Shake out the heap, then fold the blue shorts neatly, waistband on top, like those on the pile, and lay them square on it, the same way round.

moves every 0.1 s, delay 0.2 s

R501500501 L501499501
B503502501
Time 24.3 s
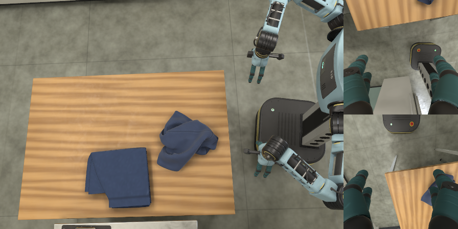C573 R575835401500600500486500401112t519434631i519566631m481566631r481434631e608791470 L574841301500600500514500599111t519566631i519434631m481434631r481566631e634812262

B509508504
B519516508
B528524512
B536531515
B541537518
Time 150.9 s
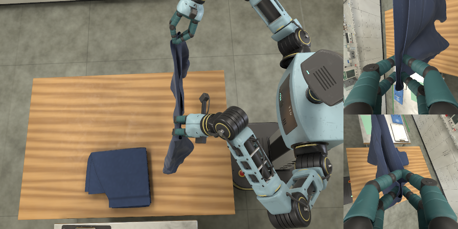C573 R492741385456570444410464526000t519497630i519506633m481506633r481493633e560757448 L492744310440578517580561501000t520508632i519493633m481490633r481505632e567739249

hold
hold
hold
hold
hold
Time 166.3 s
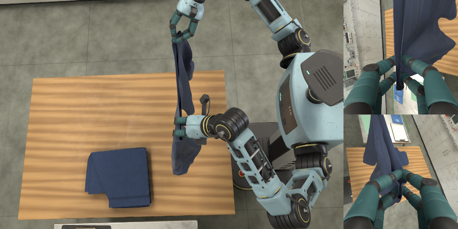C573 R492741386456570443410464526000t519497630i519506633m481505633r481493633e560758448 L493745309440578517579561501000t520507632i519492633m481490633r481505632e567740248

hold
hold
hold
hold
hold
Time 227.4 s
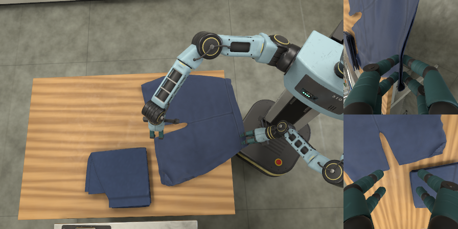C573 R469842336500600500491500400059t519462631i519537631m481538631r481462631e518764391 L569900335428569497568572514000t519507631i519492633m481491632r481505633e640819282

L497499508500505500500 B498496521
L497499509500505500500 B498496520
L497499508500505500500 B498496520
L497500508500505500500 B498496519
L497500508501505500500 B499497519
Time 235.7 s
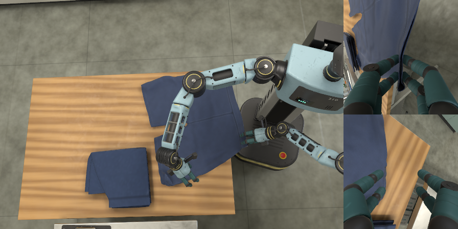C573 R500867289540589477539461417059t519462631i519538631m481538631r481462631e508808372 L568900336428569498568572514000t519507631i519492633m481491632r481505633e653821291

R477492511514516520500e502482491 Le500499500
R478491511511515518500e502484494
R481491509508513515500
R486493507505509511500
R492495504503505507500
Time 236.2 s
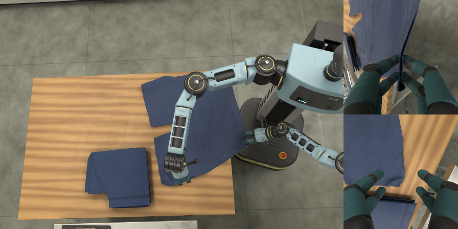C573 R491864293508600496527494404059t519462631i519538631m481538631r481462631e508800368 L568901336428569498568572514000t519507631i519492633m481491632r481505633e653821291

R497498503502503504500
hold
R501499501
hold
hold
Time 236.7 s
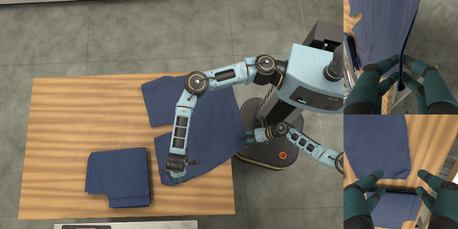C573 R487863294500600500520500402059t519462631i519538631m481538631r481462631e508799367 L568900336428569498568572514000t519507631i519492633m481491632r481505633e653821291

R501504501499499501500t500508500i500492500m500492500r500508500
R502511500497499501500t500512500i500488500m500488500r500512500
R503521500496499502500t500512500i500488500m500488500r500512500
R503528500494500503500t500512500i500488500m500487499r500513499
R503532501494500504500t500511500i500488500m500487499r500513499
R503534501493500504500t500504499i500494499m500493498r500507498
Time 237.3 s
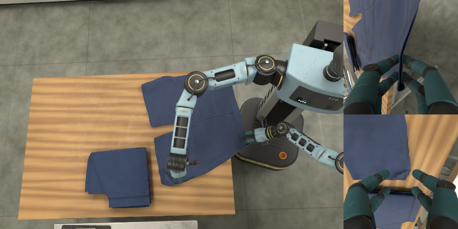C573 R488867294498600497521498402036t519474631i519527631m481527631r481473632e508800368 L568900336428569498568572514000t519507631i519492633m481491632r481505633e653821291

R504534501493499504500t500513495i500480492m500479492r500521492
R503534501493499504500t500504499i500494499m500495499r500506499
R504534501494499504500t500512496i500483493m500484494r500517494
R504534501495500503500t500499502i500501502m500501502r500499502e501507500
R504534501t500495503i500507504m500507504r500492504e502507496
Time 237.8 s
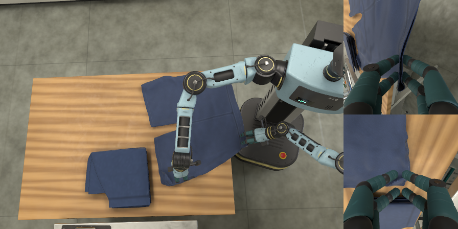C573 R488882293492599488522490403006t519488629i519510628m481510628r481491628e508804371 L568900336428569498568572514000t519507631i519492633m481491632r481505633e653821291

R504532502498500501500t500493503m500509504e502508491
R503527502e502509491
R502519502e502506494
R502510502
Ri500501500
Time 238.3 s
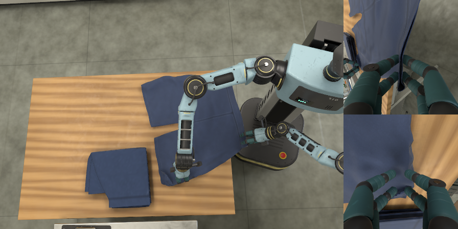C573 R489896293490598485522488403014t519484631i519515631m481515631r481485631e508807369 L568900336428569498568572514000t519507631i519492633m481491632r481505633e653821291

R501500501
hold
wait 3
R500502500
R498505500
R493508499
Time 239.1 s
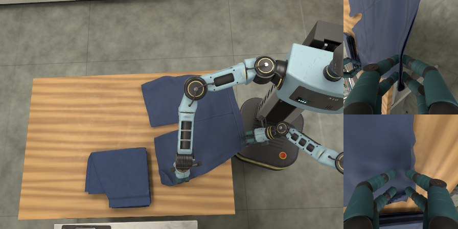C573 R489898294490598485522487403016t519484631i519516631m481516631r481484631e508808369 L568900336428569498568572514000t519507631i519492633m481491632r481505633e653821291

R489508498
R485506497
R482503496
R481500496
R481499495
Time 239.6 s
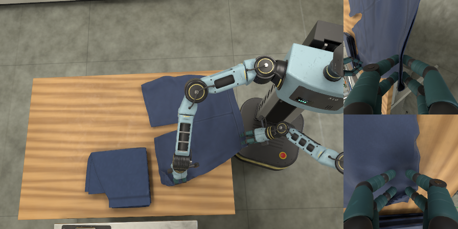C573 R485901293490598485522487403016t519484631i519516631m481516631r481484631e509810366 L568900336428569498568572514000t519507631i519492633m481491632r481505633e653821291

R480499496
R480499496
R480498496
R481498497
R480499497
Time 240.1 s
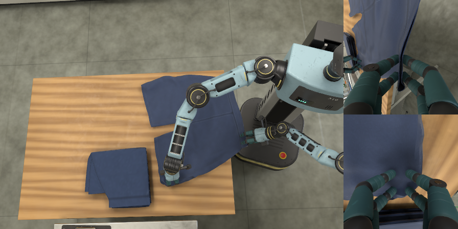C573 R477901291490598485522487403016t519484631i519516631m481516631r481484631e511812362 L568900336428569498568572514000t519507631i519492633m481491632r481506633e653821291

R481498496
R486495496
R492490495
R498485496
R503481497
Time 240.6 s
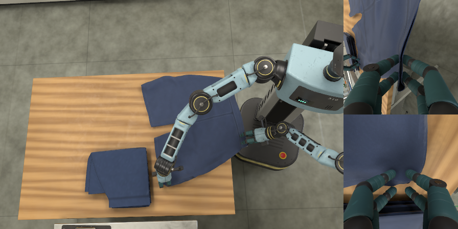C573 R468901289491598485522487403016t519484631i519516631m481516631r481484631e514816355 L568900336428569498568572514000t519507631i519492633m481491632r481506633e653821291

R507479498
R510479499
R513481500
R516483500
R518485501
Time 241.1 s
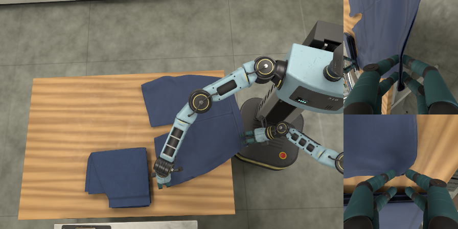C573 R468895288490598485522487403016t519484631i519516631m481516631r481484631e513812357 L568900336428569498568572514000t519507631i519492633m481491632r481506633e653821291

R519486501
R520488501
R520490501
R517492501
R513494501
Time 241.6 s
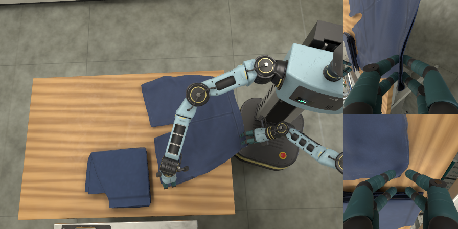C573 R474889287490598485522487403016t519484631i519516631m481516631r481484631e510807362 L568900336428569498568572514000t519507631i519492633m481491632r481506633e653821291

R508496501
hold
R502499501
hold
hold
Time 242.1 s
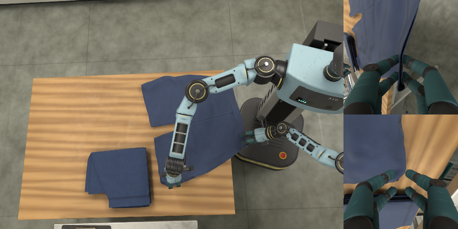C573 R480886287490598485522487403016t519484631i519516631m481516631r481484631e509806364 L568900336428569498568572514000t519507631i519492633m481491632r481505633e653821291

R503500500501499499500t500488500i500512500m500512500r500488500
R506502500502499499500t500486500i500514500m500514500r500486500
R509505498504498498500
R511508497506498498500
R511510497508497498500
R511511497508497497500
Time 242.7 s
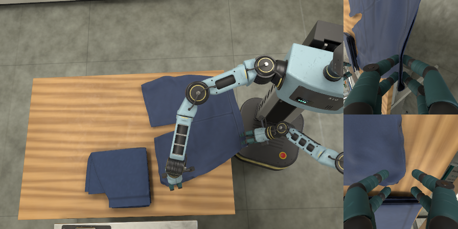C573 R481887287492599487524490403041t519471631i519528631m481528631r481472632e510807362 L568900336428569498568572514000t519507631i519492633m481491632r481506633e653821291

R510512498509497497500
R509512498508497497500
R507514499507497498500
R505514499506498498500
R503515500
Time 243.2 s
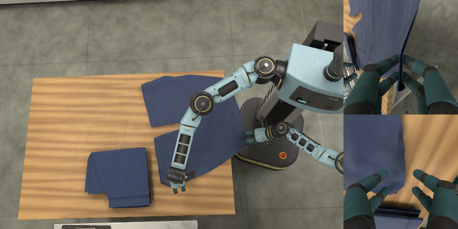C573 R485893285497600499528500404043t519470631i519530631m481530631r481470631e514810353 L568900336428569498568572514000t519507631i519492633m481491632r481506633e653821291

R502515501
R501515501
R501514502
R502511501
R502508501
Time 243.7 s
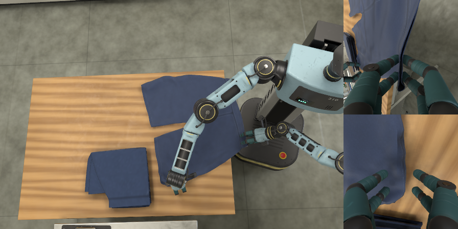C573 R486900285499600504529504404043t519470631i519530631m481530631r481470631e518815347 L568900336428569498568572514000t519507631i519492633m481491632r481506633e653821291

hold
R501501501
hold
hold
hold
R502499501t500505500i500494500m500495500r500506500
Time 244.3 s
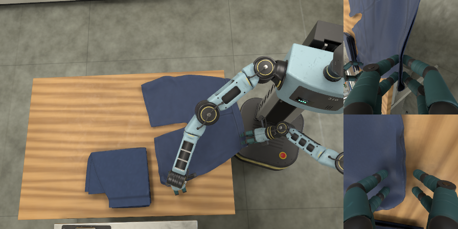C573 R486903285499600504529504404043t519470631i519530631m481530631r481470631e520817346 L568900336428569498568572514000t519507631i519492633m481491632r481506633e653821291

R502500501
Rt500505500m500495500r500506500
Rt500505500i500494500m500495500r500506500
Rt500505500i500494500m500495500r500506500
Rt500505500i500494500m500495500r500506500
Rt500505500i500494500m500495500r500506500
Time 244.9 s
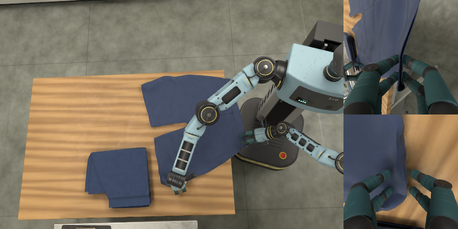C573 R486903285499600504529504404029t519477631i519523631m481523631r481478631e520817345 L568900336428569498568572514000t519507631i519492633m481491632r481506633e653821291

Rt500505500i500494500m500495500r500506500
Rt500505500i500494500m500495500r500506500
Rt500505500i500494500m500495500r500506500
Rt500505500i500494500m500495500r500506500
Rt500505500i500494500m500495500r500507500
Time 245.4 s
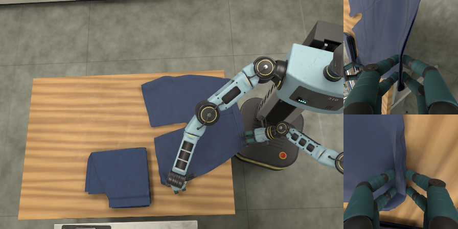C573 R486903285499600504529504404014t519484631i519514631m481516631r481486632e520817345 L568900336428569498568572514000t519507631i519492633m481491632r481506633e653821291

Rt500506500i500493499m500495500r500507499
Rt500506500i500493499m500495500r500507499
Rt500506499i500492499m500495500r500507499
Rt500507499i500493499m500494500
Rt500503499i500492499m500493499r500507499
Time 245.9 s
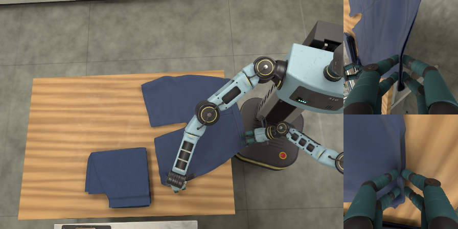C573 R486903285499600504529504404003t519490632i519509632m481511632r481493632e520817345 L568900336428569498568572514000t519507631i519492633m481491632r481506633e653821291

Rt500502499i500497498m500495499r500503499
Rt500509496i500485493m500487494r500514494
Rt500516492i500477487m500478488r500523487
Rt500521489i500470481m500471482r500530481
Ri500470482m500471483
Rr500529482
Rm500472483
R501497501 L501499501499499500500
R501491502499501500500 L501498501496498500500e499505502
R501483504498503499500 L501496502493497501500e500511504
R501473506497505499500 L501494504489495501500e500517506
R501467508496506499500e483477522 L501493504487497501500e499518508
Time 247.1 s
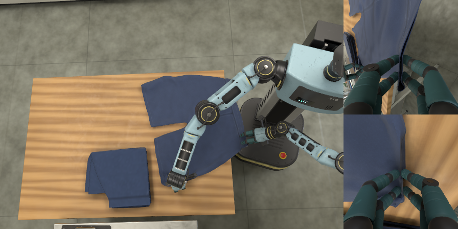C573 R486902285499600503529504404000t518491632i519507632m481509632r481494633e519817346 L568900336428569496568572513000t519507631i519492633m481491632r481506633e652821291

R500464510495504499500 L500492505485502501500e500515506
R500464512495502498500 L500492504485506502500e502511504
R499465514495501498500 L499491503485509502500e503509502
R498465515495500498500 L499490503485511502500e504507501
R497466516495500498500 L498489504485512502500e504507501
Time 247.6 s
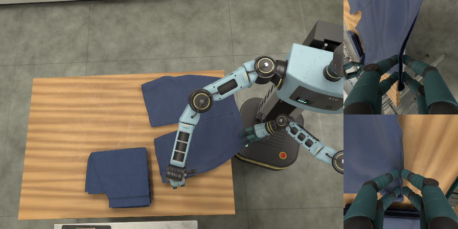C573 R486890288500600497523498403000t518492632i519507632m481509632r481494633e512808357 L568898337426566484567575500000t519507631i519492633m481491632r481505633e653827294

R497467518495500498500 L498489505484512502500e504507501
R497468519495500498500 L498489504484511502500e501503501
R496469520495500498500 L498489505483511501500e498501502
R495470521495500498500 L498489505482511501500e498502502
R495471522495500498500 L498489506482511501500e500505503
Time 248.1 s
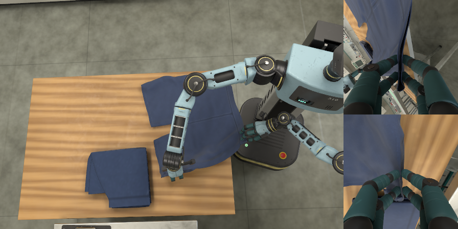C573 R484876294502599489523489403000t518493631i519508633m481509632r481494633e508802371 L567893338421559482562574473000t519507631i519492633m481491632r481505633e654830294

R495471522495500498500 L498489507482511502500e501506503
R495473523495500498500 L498489507482510502500e501507503
R495474524494500498500 L498490507482510502500e501507503
R494476524494500498500 L498490507482510501500e501507503
R494477525494500498500 L498490507482510501500e501506503
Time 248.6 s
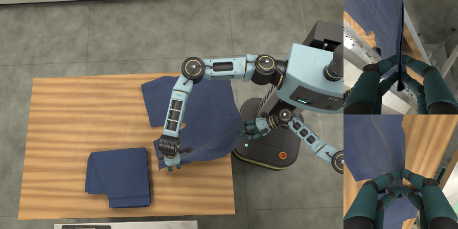C573 R482864303504598482522481404000t518493631i519508633m481509632r481494633e507801385 L565888340417552480554564445000t519507631i519492633m481491632r481505633e654832295

R494478525495500499500 L498490507482510500500e501506503
R494480525495500499500 L498490508482510499500e500506504
R494481525495500499500 L498491508481509498500e499506504
R494482526495500498500 L498491508481509498500e498506505
R494483526495500498500 L498492509481509499500e498506505
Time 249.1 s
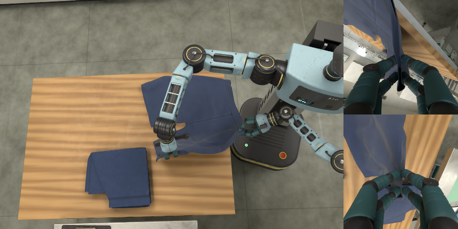C573 R480855312505596474522473406000t518493631i519508633m481509632r481494633e508803398 L564885343414546480544549425000t519507631i519492633m481491632r481505633e655834296

R494483526494500498500 L498492509481509499500e499507505
R494486524495500498500 L498493509483508499500e498505505
R495489519496500499500 L499494507487506499500
R497493513 L500496505492504499500
hold
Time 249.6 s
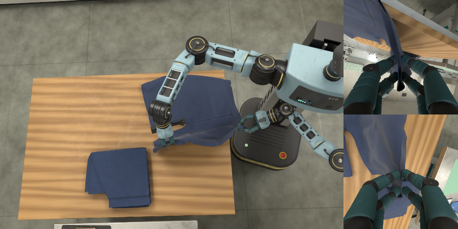C573 R477848323507594466521465409000t518493631i519508633m481509632r481494633e512805409 L563881346412542479533525409000t519507631i519492633m481491632r481505633e654837298

L501499501498501500500
hold
hold
hold
hold
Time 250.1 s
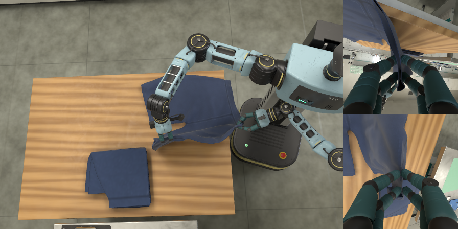C573 R476846327508593464521463410000t518493631i519508633m481509632r481494633e513806411 L562880348411540479529516406000t519506631i519492633m481491632r481505633e653837299

B499500500
B493497500
B482491500
L501499503 B469485500
B458479500
B450475500
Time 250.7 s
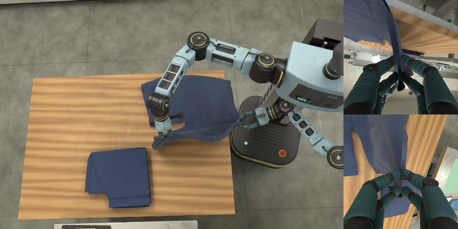C573 R475846331508593464521463409000t518493631i519508633m481509632r481494633e512806415 L562880352411540480529517406000t519506631i519492633m481491632r481505633e653837302

B446473500
R502499499 B445474500
R503499498500500500500 B447475500
B453477500
B463481500
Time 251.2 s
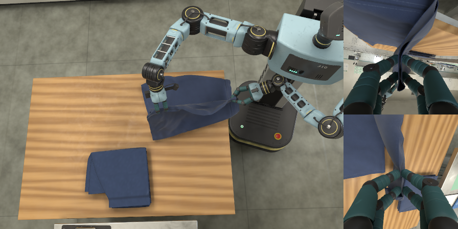C573 R471846363508593463521463410000t518493631i519508633m481509632r481494633e508806444 L557880384411540479529516406000t519507631i519492633m481491632r481505633e648837331

B474487500
B487494500
hold
hold
hold
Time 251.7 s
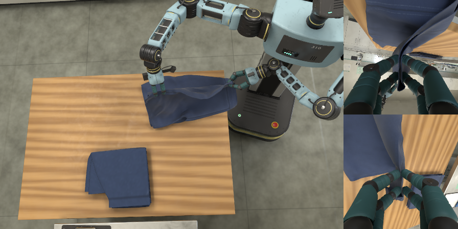C573 R468846380508592463521462410000t518493631i519508633m481509632r481494633e505806463 L555880401411540479529516406000t519507631i519492633m481491632r481505633e646837350

hold
hold
hold
hold
hold
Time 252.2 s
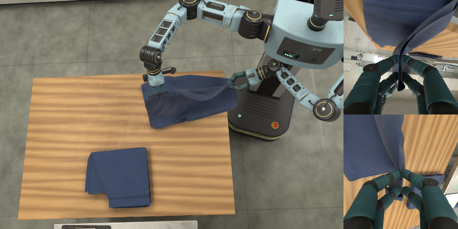C573 R468846379508593463521462410000t518493631i519508633m481509632r481494633e505806463 L555880399411540479529516406000t519507631i519492633m481491632r481505633e646837350

hold
hold
hold
hold
hold
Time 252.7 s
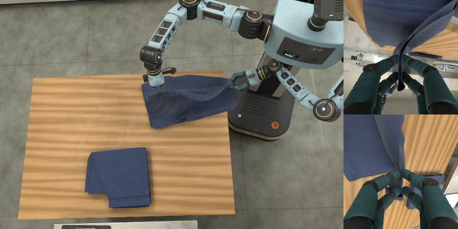C573 R469846378508593463521463410000t518493631i519508633m481509632r481494633e505806463 L555880399411540479529516406000t519507631i519492633m481491632r481505633e646837350

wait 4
R499502506499500500500 L501500501497501499500
R497506512497500500500 L500501502494503498500e499502502
R494511520495500500500 L498502504489506496500e499505504
R492515526493500500500 L497503506486507495500e500507505
R491517530492500500500 L497504506483508494500e499508507
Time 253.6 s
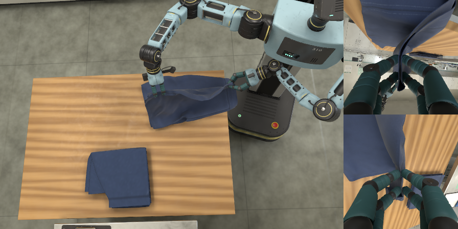C573 R468848380508592462521461410000t518493631i519508633m481509632r481494633e506806464 L555880399411541480527512405000t519506631i519492633m481491632r481505633e645836350

R491519530492500500500 L497505506483508494500e499507506
R491520529492500500500 L498505505483509494500e499507507
R491520527492500500500 L498505505483509494500e499507506
R492520526492500500500 L499505505483509493500e499507506
R493521524492500501500 L499506506483509493500e499507507
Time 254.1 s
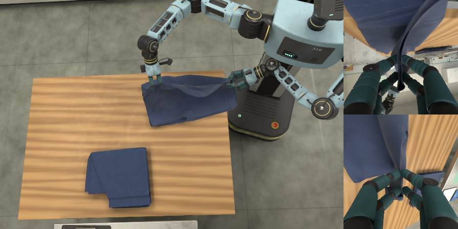C573 R464856392508587451521451416000t518493631i519508633m481509632r481494632e512811474 L553882402412543480516487402000t519506631i519492633m481491632r481505633e645840353

R493521523493500501500 L499506505483509493500e499507507
R493522523493499502500t500518491 L499507505483509493500e499507507
R494523522493499502500 L500507505483509493500e499507507
R494523521493500502500 L500507505483510493500e499507507
R495523520493500502500 L500507505483510493500e500507507
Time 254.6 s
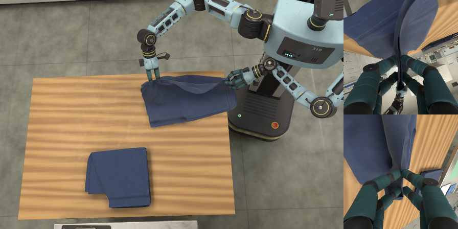C573 R460865402507581442523442422000t518493631i519508633m481509632r481494632e518815480 L552885404413546480500461408000t519506631i519492633m481491632r481505633e645843355

R495523519493500502500 L500507505484510493500e500507507
R496524518493499502500 L500507505484509493500e500507507
R496523516494499502500 L500507505484510493500e500506507
R496523515494499502500 L500507504484510493500m500542465e500506506
R496522513495500502500 L501508504484511493500e500506506
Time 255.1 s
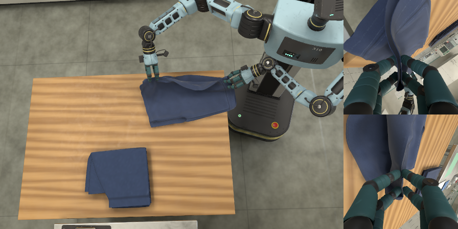C573 R458875410505575434525435429000t518493631i519508633m481510632r481494632e522821482 L552889406415550481483441421000t519506631i519492633m481491632r481505633e646846358

R497522513495500502500 L501507504484510493500e500506506
R497521512495500502500 L501507504484510492500t500470480e500506507
R498521511495499502500 L501507504485510492500e501506507
R498521510495499502500 L501508503484511492500e500506507
R498520508496500502500 L501508503485511493500e501506506
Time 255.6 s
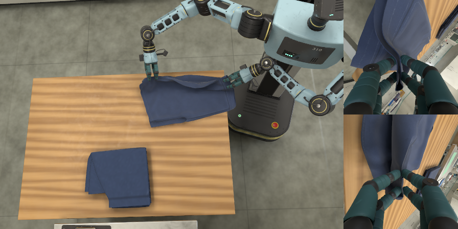C573 R456884415504570429527430434000t518493631i519508633m481510632r481494632e524827481 L552892407417553482468428439000t519506631i519492633m481491632r481504632e646848360

R499519507496500502500 L502508502485511493500e501506506
R499518506497500502500 L502508502485511493500e502505506
R499517505497500502500 L502508502485511494500e502505506
R500513504 L502507502487509495500e502505506
R500509502499500501500 L502505501491507496500e502504504
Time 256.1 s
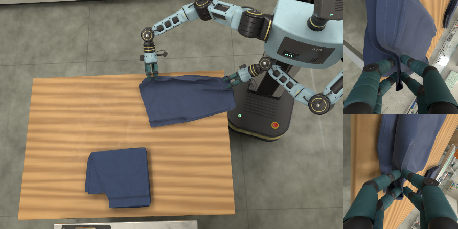C573 R455894418503565424530427439000t518493631i519508633m481510632r481494632e524833478 L552896408420558482450420466000t519506631i519492633m481491632r481504632e647851363

R501505501 L502503500495504498500e501503503
L501501500498502499500
L501500500
R501499501
hold
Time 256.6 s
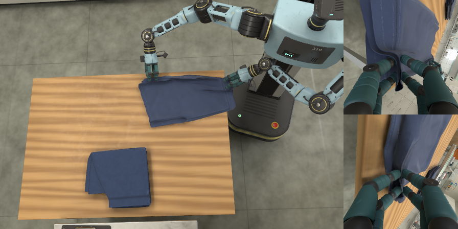C573 R455897419502564423531426440000t518493631i519508633m481510632r481494632e524835476 L552898409421559482445419478000t519506631i519492633m481491632r481504632e648852364

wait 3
Rt500516492i500473484m500474486r500525485 Lt499474483i500543466m500539470r500461468
Rt500505496i500487491m500487492r500511492 Lt499488492i500525483m500523485r500479484
Rt500493499i500504497m500503497r500494497 Lt499506499i500500496m500500497r500504497
Rt500489500i500510498m500508499r500488499 Lt499512501i500491498m500491499r500513499
Rt500488501i500511499m500510500r500487500 Lt500513501i500489498m500490500r500514499
Rt500493501r500491501 Lm500490501
Rt500498500i500503500m500503500r500496500 Lt500503500i500496500m500496500r500504500
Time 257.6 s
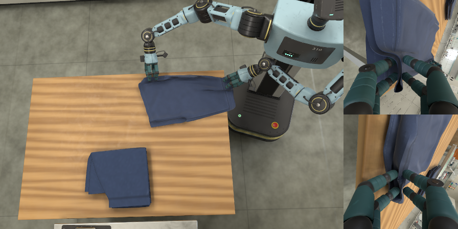C573 R455897419502564423531426440007t518488630i519511630m481512630r481490630e524835476 L552898408421559482445419478005t519511630i519490631m481489630r481509631e648852364

Rt500501500
Rr500501500 Lt500499500m500501500
Rr500501500
hold
Rt500502499i500497499m500497499r500503499
